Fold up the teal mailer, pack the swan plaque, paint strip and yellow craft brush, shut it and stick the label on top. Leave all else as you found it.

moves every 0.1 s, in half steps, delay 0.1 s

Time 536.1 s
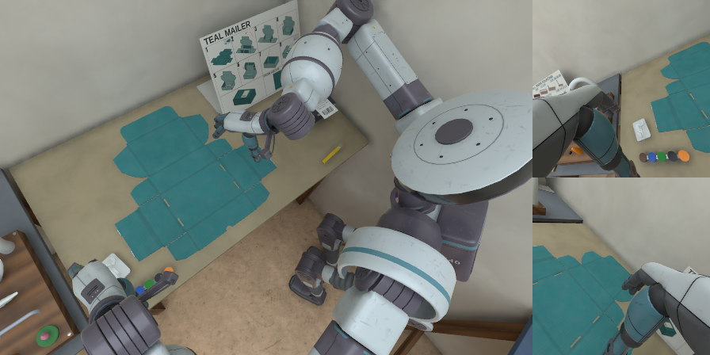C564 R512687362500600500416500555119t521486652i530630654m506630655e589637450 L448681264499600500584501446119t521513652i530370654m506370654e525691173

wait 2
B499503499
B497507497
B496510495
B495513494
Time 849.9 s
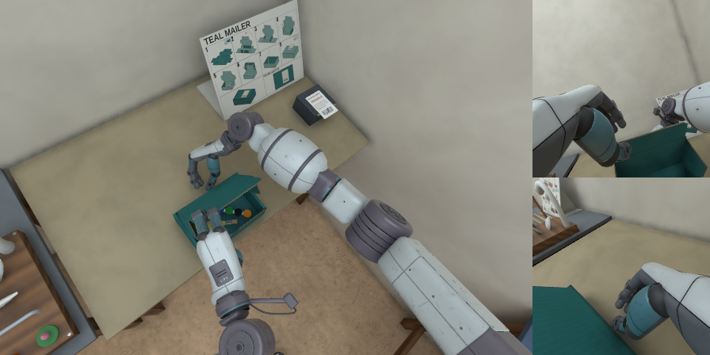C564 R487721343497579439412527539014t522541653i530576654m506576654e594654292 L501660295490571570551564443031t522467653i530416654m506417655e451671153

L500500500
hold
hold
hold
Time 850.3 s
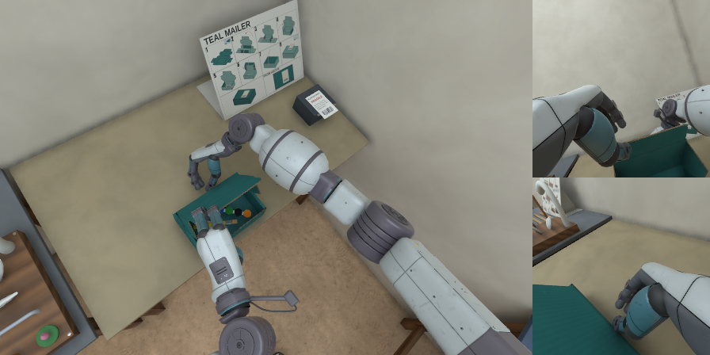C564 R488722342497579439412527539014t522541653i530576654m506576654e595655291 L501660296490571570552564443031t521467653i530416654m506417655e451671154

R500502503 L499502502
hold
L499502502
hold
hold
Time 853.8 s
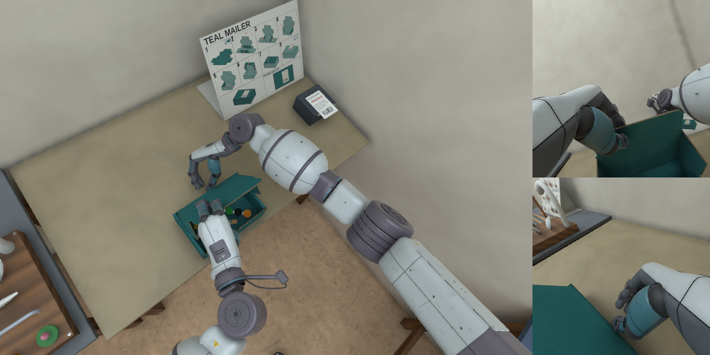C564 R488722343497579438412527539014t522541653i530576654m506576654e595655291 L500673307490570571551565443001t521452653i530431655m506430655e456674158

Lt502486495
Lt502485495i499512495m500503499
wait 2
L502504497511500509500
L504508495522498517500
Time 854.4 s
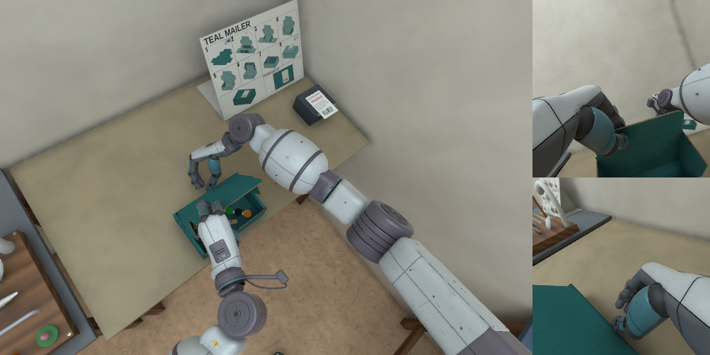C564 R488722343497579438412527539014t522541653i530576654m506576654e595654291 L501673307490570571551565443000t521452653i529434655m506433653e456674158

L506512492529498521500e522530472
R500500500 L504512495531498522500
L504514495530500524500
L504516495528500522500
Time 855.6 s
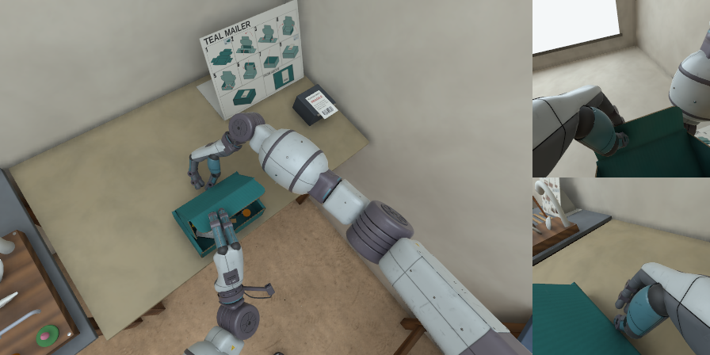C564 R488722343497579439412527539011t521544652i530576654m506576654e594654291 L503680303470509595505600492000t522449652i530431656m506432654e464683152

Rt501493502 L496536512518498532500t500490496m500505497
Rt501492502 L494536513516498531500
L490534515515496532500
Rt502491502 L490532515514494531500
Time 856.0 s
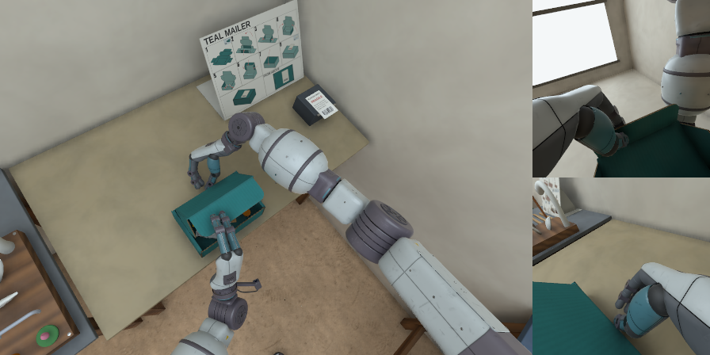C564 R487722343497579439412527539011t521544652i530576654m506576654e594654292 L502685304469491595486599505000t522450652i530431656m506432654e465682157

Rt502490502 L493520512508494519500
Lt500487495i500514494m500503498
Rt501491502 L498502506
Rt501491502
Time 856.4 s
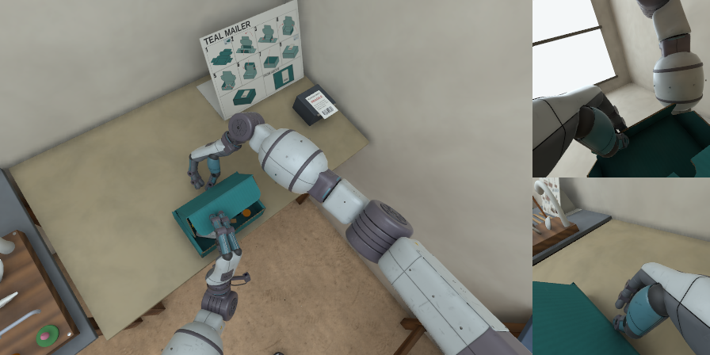C564 R487722343497579439412527539013t522542653i530576654m506576654e594654292 L501689306469479593472595512000t522452653i530432655m506433653e467682162

Lt500489496i499510496m500502499
Rt501491502 Lt500497499i499504499m500501500
Lt500501500i500501500m501500500
Lt500501500i501500500m500499500
Lt500501500
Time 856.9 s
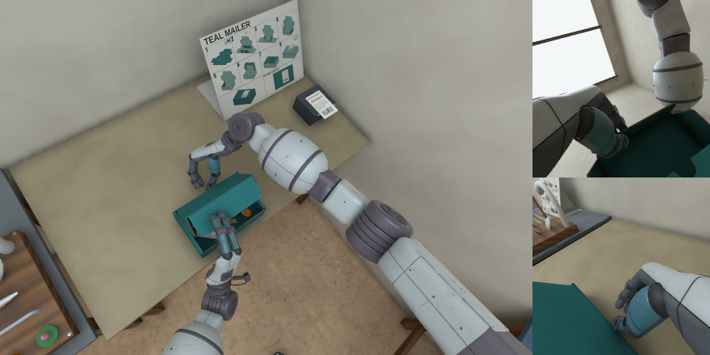C564 R487722343497579439412527539015t521540654i530576654m506576654e594654292 L501689306468480593472595511001t522453653i530431656m506432653e467682162

Lt500501500i500500499m500499499
Lt500503500i499498499m500498499
Lt500507500i499493499m500493500
Lt500510500i499489498m500487501
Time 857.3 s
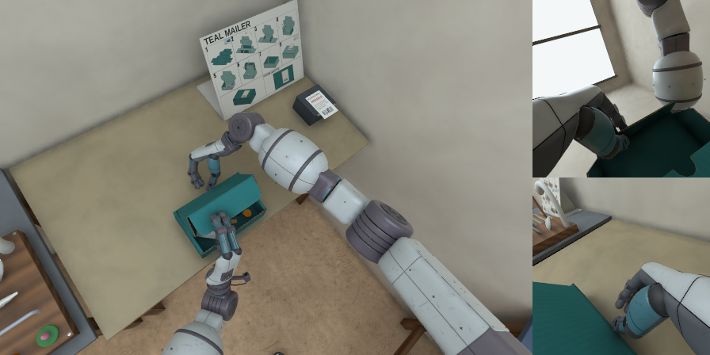C564 R487722343497579439412527539017t521538654i530576654m506576654e594654292 L501689306468480593472595511007t522455653i530427655m506428653e467682162

Rt501495500 Lt500512500i499487498m500484501
Rt501496500 Lt500512501i500486498m500482501
Rt501498500 Lt500512500i500487498m500489500
Lt500511500i500487498m500493500
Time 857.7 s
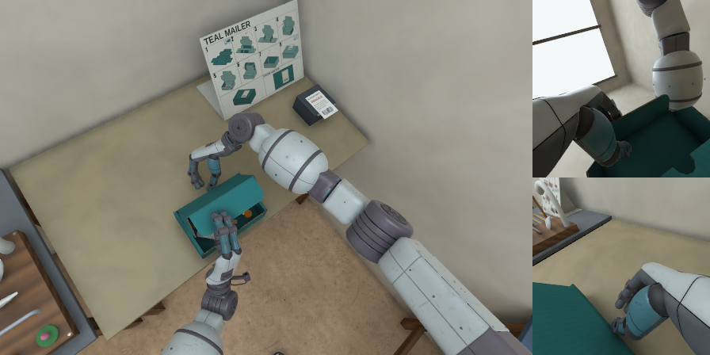C564 R487722343497579439412527539019t522536654i530576654m506576654e595654291 L501689306468480593472595511037t522468653i529410653m506411654e467682162

Rt500501500 Li500492499m500499500
Li500497501
Rt500503499 Li501501501
Rt499504499 L501500498498500499500i501506502
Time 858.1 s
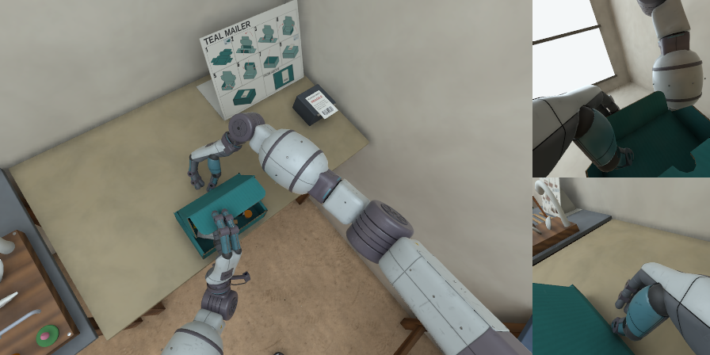C564 R488722343497579439412527539019t522536654i530576654m506576654e595654291 L501689306468480593472595511057t522478653i529397652m506405654e467682162

L507494485492502488500i500507501
L511488470483504476500i500508501
Rt500501500 L516480457480504471500i500507501
L516474451477504471500i500505501
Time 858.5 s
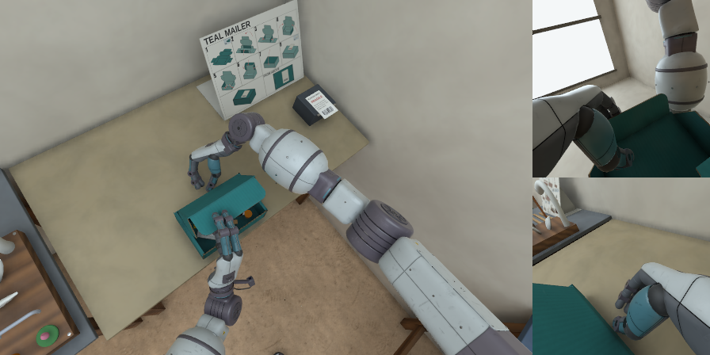C564 R488722343497579438412527539015t521540653i530576654m506576654e595654291 L502688304468489594480598505054t522479653i530403654m506405654e465682157

L520470449477502471500
L520468452477500474500i500501500
L519468466475498477500i500498499e498504455
L514464486472494483500e501504476
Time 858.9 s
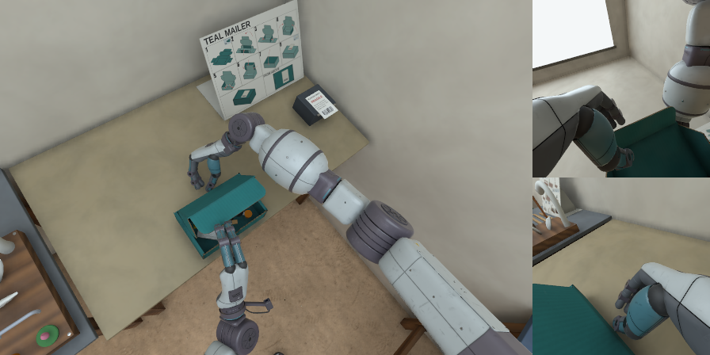C564 R487722343497579438412527539015t521540653i530576654m506576654e595654291 L506683293469512594501599488052t522479653i530408655m506405654e463684142

L512464504470492486500i500498500e510508497
L512466517467490490500e515510517
L513464523466490491500e515506535
L513462526466490491500e514500550
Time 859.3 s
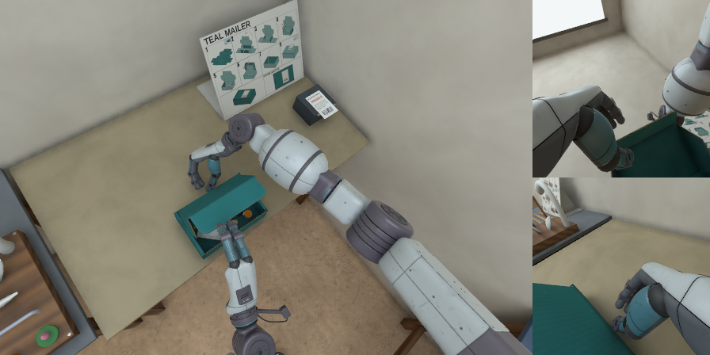C564 R488722343497579438412527539015t521540653i530576654m506576654e595655291 L509677293467536587513593467053t522479653i530406655m506405654e464686141

L513464526466490491500e513496561
L512464527466490491500e514494572
L510466526465488493500e516490579
L509466527465488493500e520486587
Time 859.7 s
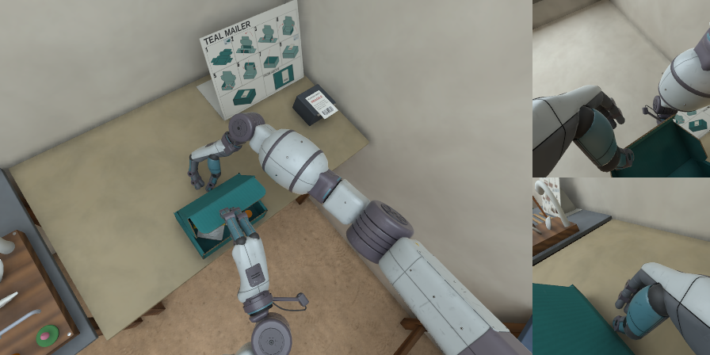C564 R488722343497579438412527539015t521540653i530576654m506576654e595654291 L511670298464558574522582447053t522479653i530406655m506405654e467685153

L510464529465490490500e522482591
L509472530465490490500e526480590
L497480536466492488500e523476584
L489488543468494485500e519472576
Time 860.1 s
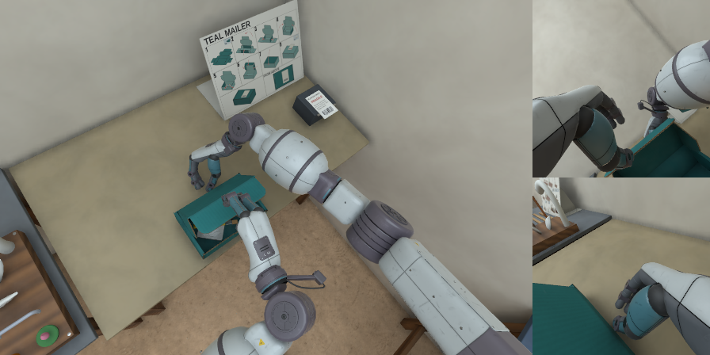C564 R488722343497579438412527539015t521540653i530576654m506576654e595655291 L513664303464576554531564430053t522479653i530406655m506405654e472682171

L479502549468496482500
L471512556471498479500
L463520560470500476500
L465522557473500479500
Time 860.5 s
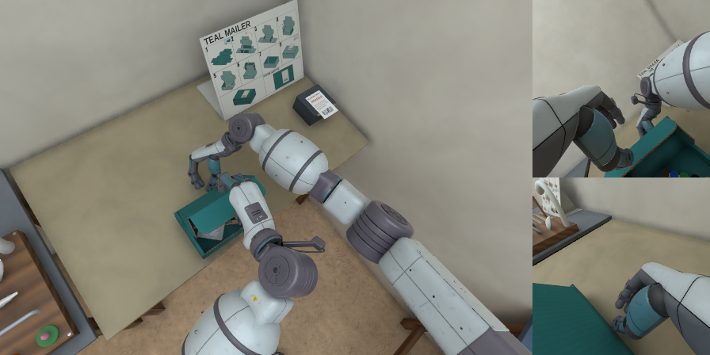C564 R488722343497579439412527539015t521540653i530576654m506576654e595654291 L509665314475592531541539417053t522479653i530406655m506405654e476675188

L476512537486500486500e501478531
L492506514495500493500
hold
hold
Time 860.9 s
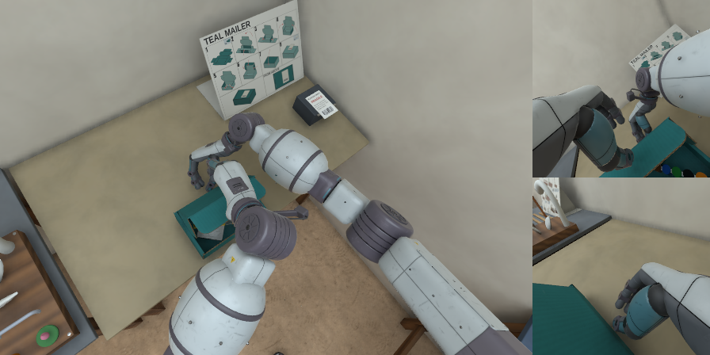C564 R488722343497579438412527539015t521540653i530576654m506576654e595655291 L505668320483596521544526414053t522479653i530406655m506405654e477672193

L498498499502500501500
hold
hold
L499502502
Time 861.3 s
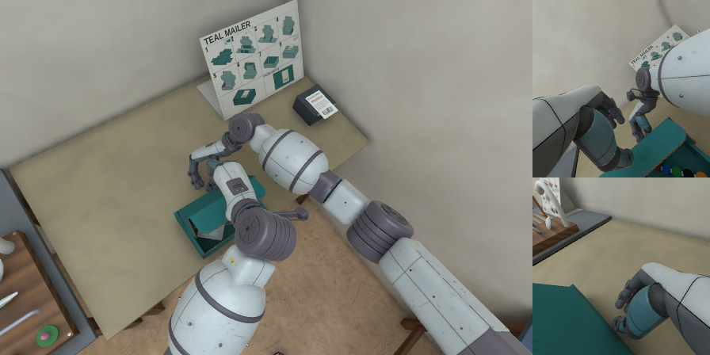C564 R488722343497579439412527539015t521540653i530576654m506576654e595655291 L505668320483596521543527414053t522479653i530406655m506405654e477672192

hold
hold
hold
R508500503500504500500 L507512491500502500500
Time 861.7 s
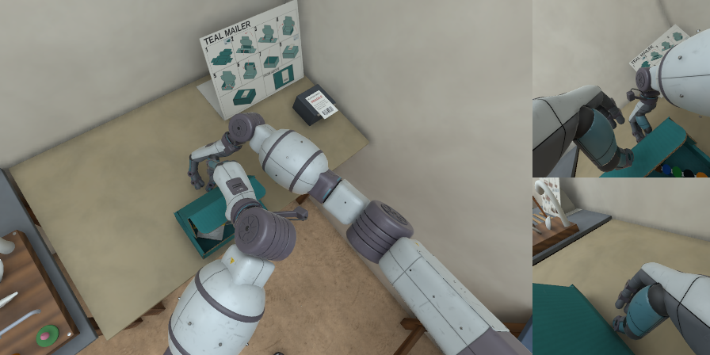C564 R488722343497579439412527539015t521540653i530576654m506576654e595655291 L505668320483596521543527414053t522479653i530406655m506405654e477672192

R511500506500508500500 L515524481
R511500506 L520530475498504499500
L519528476498504499500
R500498500 L519530476498504499500
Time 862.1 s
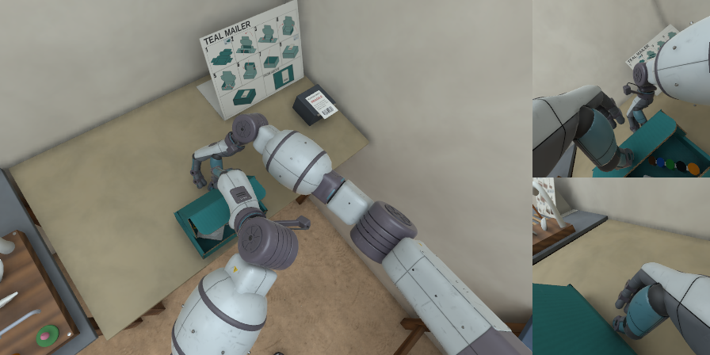C564 R489722344495579439413527542015t521540653i530576654m506576654e598656291 L508672316483596521542526413052t522478653i530406655m506405654e477675189

L517534478497502498500t499500500
L516534480497502498500
L515536481497500498500
L514538483497500498500t500501501
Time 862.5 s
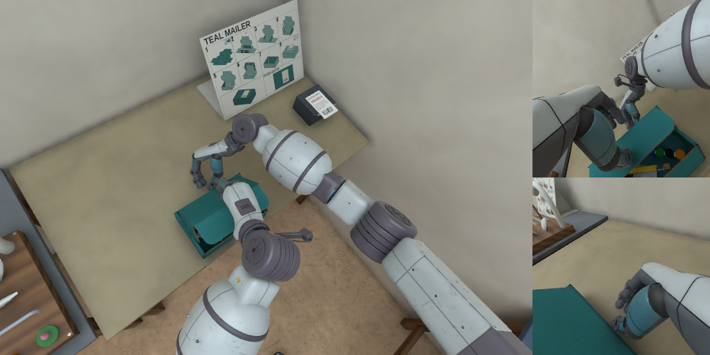C564 R489722344495579439413527542015t521540653i530576654m506576654e598655291 L511680311485597520540524412052t521477653i530406655m506405654e478678184

L512538484e501512483
L510538485e501510480
L507540488502500501500t500501500e503514477
L505540494506500505500t500502500
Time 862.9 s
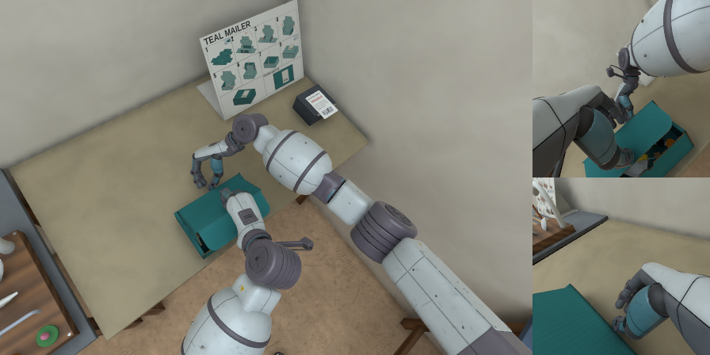C564 R489722344495579439413527542015t521540653i530576654m506576654e598656291 L514687308486597519541523412052t521478654i530406655m506405654e479682180

L500542500511500509500
L491536511513500510500
L484530520511500509500t500498500
L479526527503500502500
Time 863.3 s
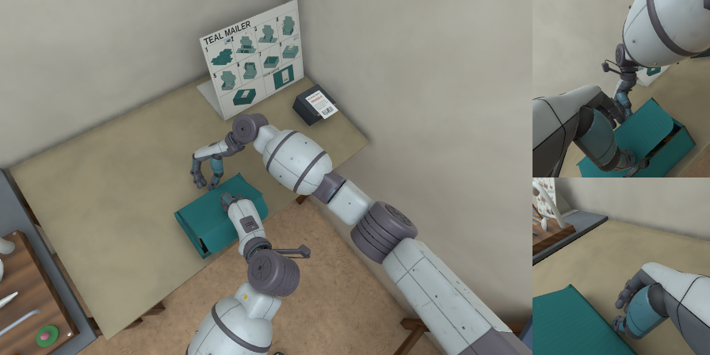C564 R489722343495579439413527542015t521540653i530576654m506576654e598655291 L513694309481595526539531414056t521482654i530405655m506405654e480685175

L478522528495500496500t500496499i500501500
L478516528491500493500
L480514525487500490500t501490499i500504500m500501500e493482525
Rt501497501 L486508517491500493500
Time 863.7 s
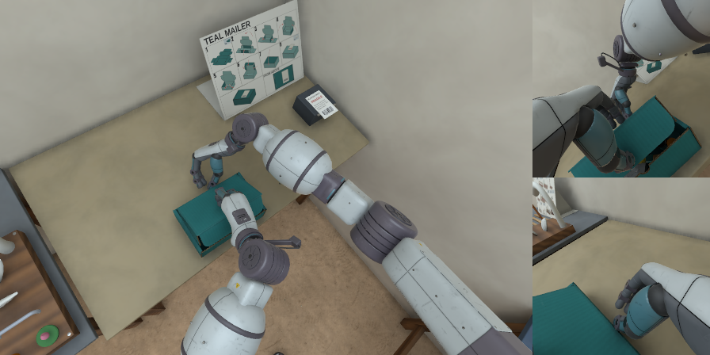C564 R489722344495579439413527542013t521542653i530576654m506576654e598655292 L509698314483596522540527412058t521484653i530405655m506406654e480684177

hold
Rt501496501 Lm500501500
Lt500492499
Rt501495501
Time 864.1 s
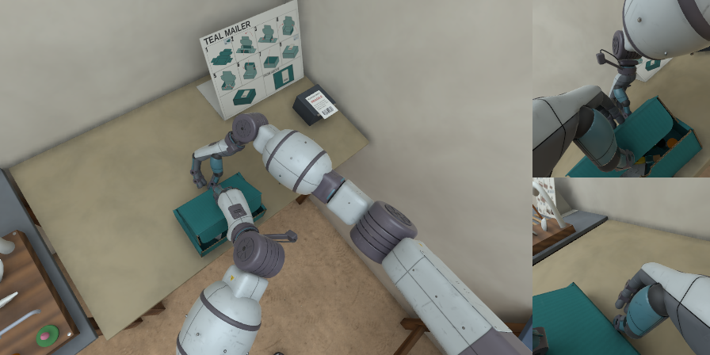C564 R489722344495579439413527542012t521543653i530576654m506576654e598655291 L508699315486597519541524412054t522481653i530406655m506407654e479682180

hold
Rt501494501
Rt501494501 L499506502503502502500t500494499
Rt501494502 L501512496509504507500t500496500i500502500m500499500
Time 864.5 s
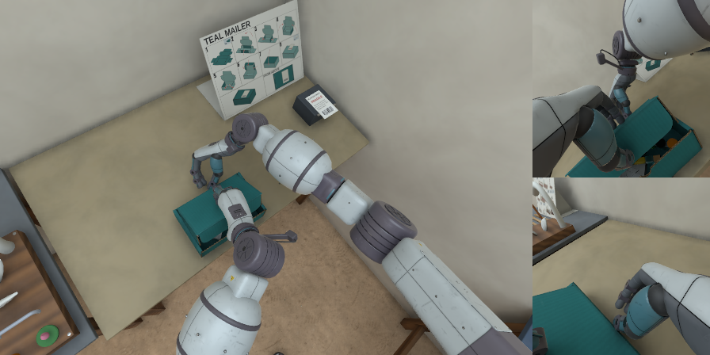C564 R489722344495579439413527542013t521542652i530576654m506576654e597655291 L508699315486597520541524412053t521480653i530407655m506407654e479682180

Rt501494502 L505520491516504512500t500497500i500501500
Rt501494502 L507528488516502512500t500498500
Rt501493501 L507530488511500509500t499498500i500500499
L506528492502500504500
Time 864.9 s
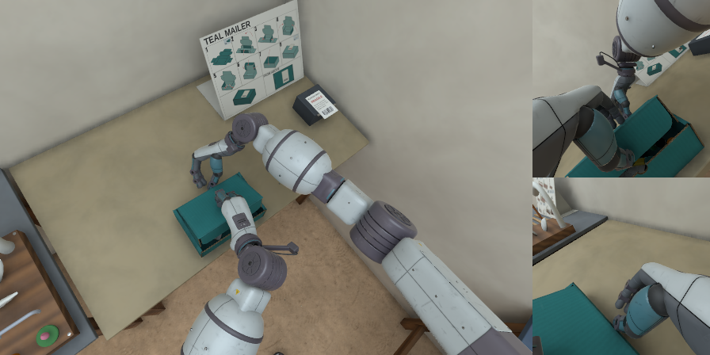C564 R489722344495579439413527542013t521542653i530576654m506576654e597655291 L509702314479593530537536414054t522480653i530406655m506406654e479685174

L502522497492500497500t499496500i500502500
Rt501493502 L498514503480500487500t499492499i500504500m500501500
L495510506471500479500e494478536
L495508506467500477500t500492499e494474543
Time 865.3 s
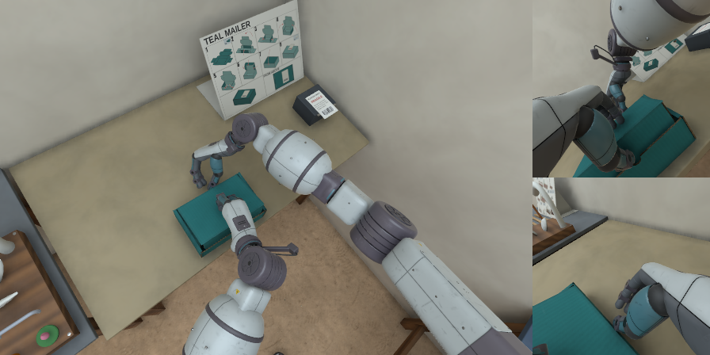C564 R489722344495579439413527542014t521541653i530576654m506576654e597655291 L510706313486597520539524411054t522481653i529406654m506407654e480685175

L495508506467500477500
L498512503465500477500t500491499i500503500
L498510503466500478500t500490499i500504500m500501500
Rt502493501 L499518502472502480500t500489499i500505500
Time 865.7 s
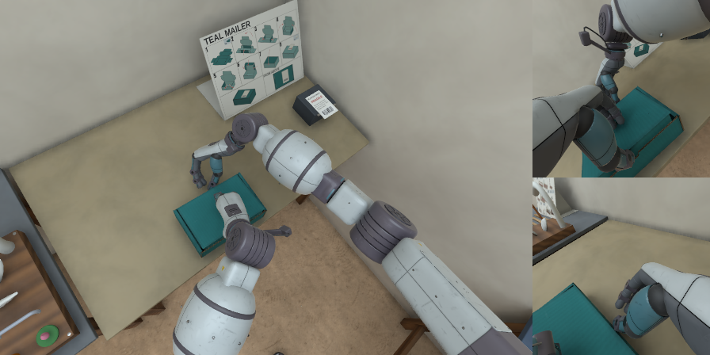C564 R489722344495579439413527542016t521539654i530576654m506576654e597655291 L511707312500600501541501409052t522479653i529406654m506407654e481681182

Rt501496500 L500514500481502485500t500496500i500502500
Rt500501499 L500510497488500493500t499506501i501496501m500498501
Rt500503499 L501504498i501495501
Rt499504499
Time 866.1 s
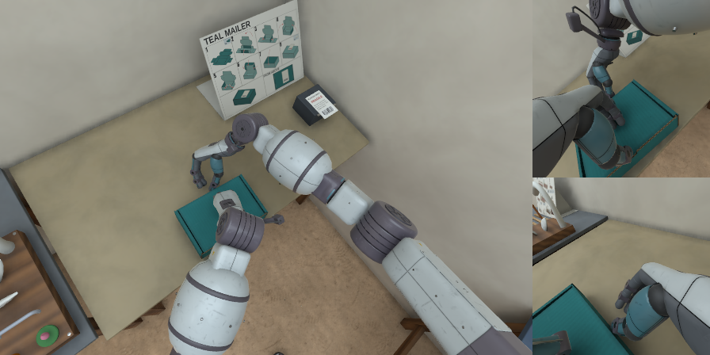C564 R489722344495579439413527542019t522536654i530576654m506576654e598655291 L511709312508599489540487409047t521475653i530409654m506407654e482679187

Rt499504499 Lt500502500i500496500m499498500
Li500496500
L499500502i500496500m499498500
Rt500501500 L499500502
Li500496501
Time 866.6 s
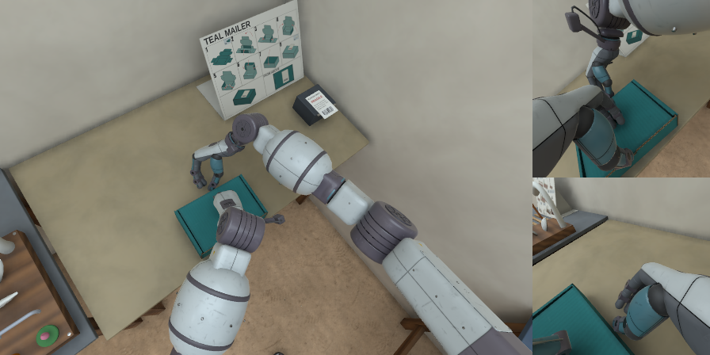C564 R489722343495579439413527542015t521540653i530576654m506576654e598655291 L511709312508599489540486409052t521478653i530407654m505406654e482679187

Lm501500501
Li500497500m501501500
hold
L500506503i500498500
L500506503500498500500
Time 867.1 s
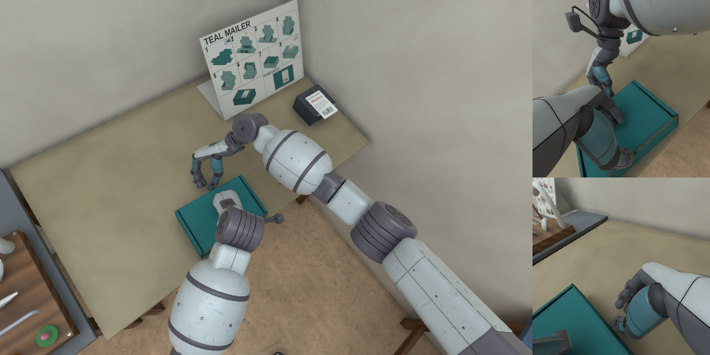C564 R489722344495579439413527542015t522540653i530576654m506576654e598655291 L511709312508599489540486409053t521478653i530405654m506406654e482679187

hold
hold
hold
R502476514t500497500i500503500m500503500 L500478500t500498500i500500501m500501500
R507450526503502500500t500494500i500506500m500506500 L497454498501500498500t500495500i500504500m500505500
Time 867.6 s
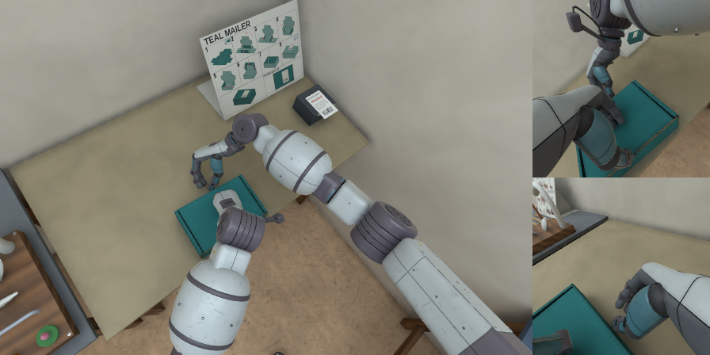C564 R489722343495579439413527542015t522540653i530576654m506576654e598655291 L511709312508599489541487410052t521478653i530406654m506406654e482679187

R529436531509506502500t500492500i500507500m500508500 L482442494504500495500t500495500
R559448522514510501500 L465456480505498491500t500495500i500506500m500505500
R586456514520516501500 L445470469510496485500t500496500i500505500m500505500
R600450513524518501500 L430476463514494483500t500496500i500505500
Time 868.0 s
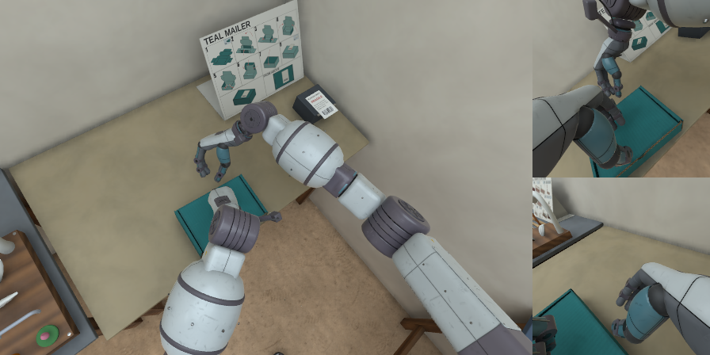C564 R497710350491583446416523548030t521533653i530583654m506584654e616654294 L506699310513599492541488410041t521473653i530411655m506412654e477679183

R605454509528518504500e660492491 L423482459516492480500t500496500i500506500m500505500e458514424
R606460505526518505500 L421484458516492480500t500495500i500505500m500505500
R606466502527518508500 L420484460516494480500t500495500i500505500m500505500
R607472500528518510500 L421484458516494480500t500495500i500506500m500505500
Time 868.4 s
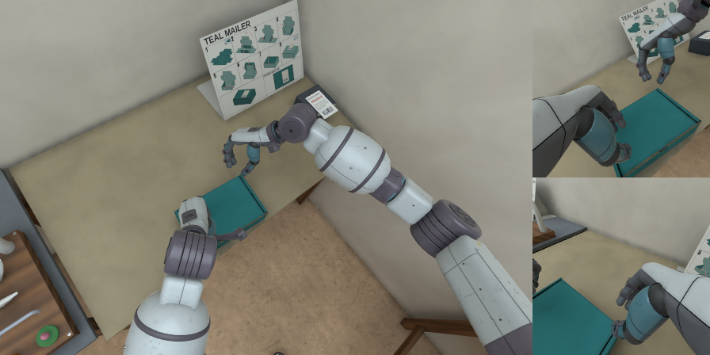C564 R516702353484592463422511562031t521532653i530583654m506584654e641652293 L492695303525597503544492410031t521468654i530417655m506417654e471681171

R609478494530516511500 L421484458516494480500t500495500i500506500m500505500
R607482490528514512500 L427486460515494481500t500495500i500506500m500505500
R601488488527512514500 L455490477510496487500t500495500i500506500m500505500
R593492489527512514500e617438455 L483498492t500495500i500506500m500505500
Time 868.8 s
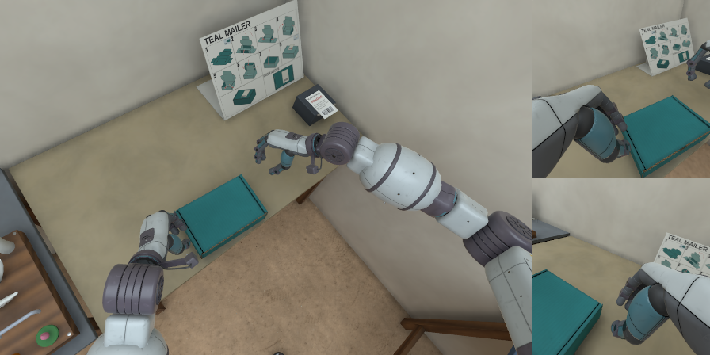C564 R538696353473595487430491571031t521532653i530583654m506584654e671646284 L477691295538591516546496412018t522462654i530425655m506424654e466683155

R581496491524510514500 Lt500495500m500505500
R569498493518506512500 Lt500495500
R559504490515506510500 Lt500495499i500504499
R555500492517508508500 Lt500498500i500501500
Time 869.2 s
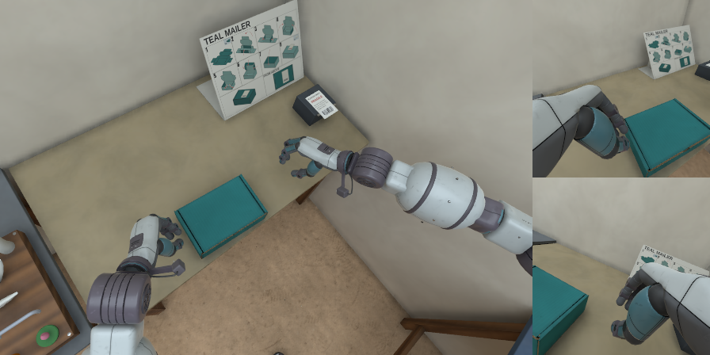C564 R556695352464593506437471572031t521532653i530583654m506584654e692635275 L475690294540590517547496412006t522456654i530430655m506430654e466683153

R552498493517506508500 Li500499500
R552498495517506508500
R554500497518508509500 Li500499500
R557502499518508509500
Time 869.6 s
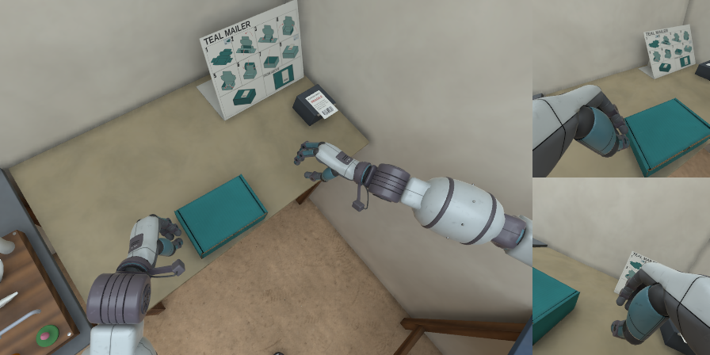C564 R567693351459589519443459571031t521532653i530583654m506584654e702635265 L475690294540590517547496412003t522454654i530431655m506430654e466683153

R568504508523510510500
R579504516528512512500
R583514527531512512500
R579518542530512511500
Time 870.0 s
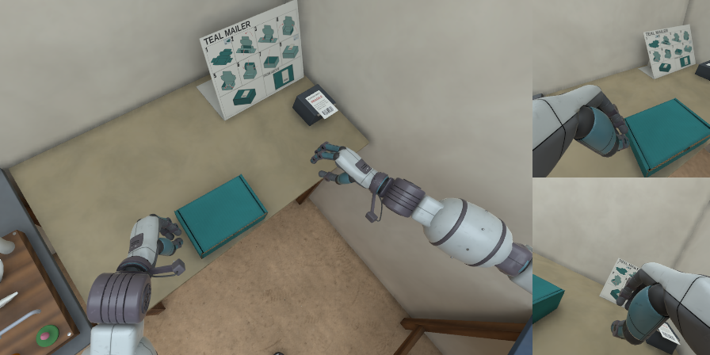C564 R580693352454581536452443566031t521532653i530583654m506584654e708648246 L475690294540590517547496412003t522454654i530430655m506430654e466683153

R568522556528512510500
R559528567528512510500
R549532580528512510500
R540534591527510508500
